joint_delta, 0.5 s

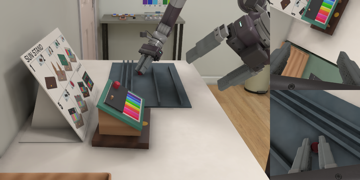R joints 41 27 72 57 -96 -42 -146, 472 -352 28, 62 34 -71, 49 -87 1, 18. L joints 35 13 59 50 -123 -62 -168, 547 327 253, 54 -53 -66, -77 2 -64, 94. Torso joints 719. Base. Camera 861 832 443, -27 -88 -38, -96 29 1

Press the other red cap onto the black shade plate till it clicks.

R501430485557470496540482 B500500500
